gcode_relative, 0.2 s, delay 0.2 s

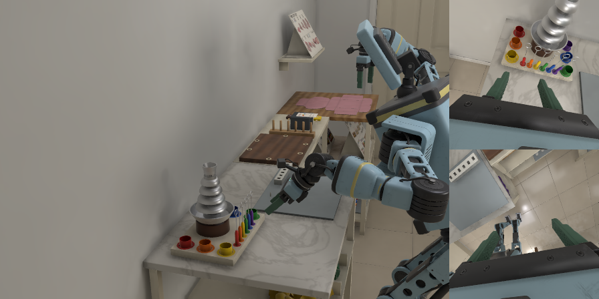R 387 -302 1196, 0 1 -100, 0 -100 -1, 110. L 338 570 985, 67 19 -72, 28 -96 0, 60. Base. Camera -383 1779 1676, 56 -76 -34, -81 -58 -4

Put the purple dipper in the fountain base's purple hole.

M2
